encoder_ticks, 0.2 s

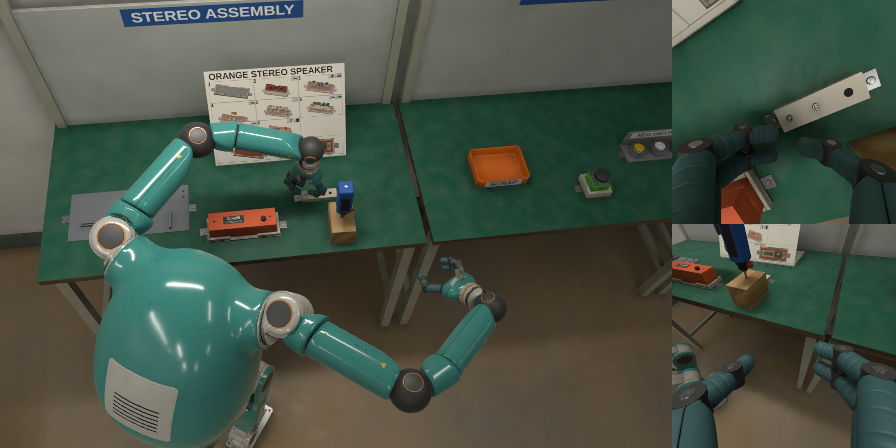R joints 144 132 -123 89 148 -71 6, 428 -506 128, 47 66 -58, 82 -57 0, 62, tips 0 -40 145, 12 39 147, -12 39 147. L joints 134 24 -97 67 -74 82 -19, 558 -58 53, 5 11 -99, 6 -99 -11, 16, tips 0 20 129, 12 -14 131, -12 -13 131. Torso joints 346. Base. Camera -384 -491 1591, 49 17 -86, 40 -91 5
3686,3555,647,3058,3737,1240,2117,62,0,-40,145,12,39,147,-12,39,147,3571,2321,943,2810,1210,2980,1834,16,0,20,129,12,-14,131,-12,-13,131,346,0,0,2048

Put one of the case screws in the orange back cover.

3686,3555,647,3058,3738,1240,2117,62,0,-40,145,12,39,147,-12,39,147,3545,2288,949,2726,1227,3002,1761,11,0,16,129,12,-13,131,-12,-13,131,346,0,0,2048
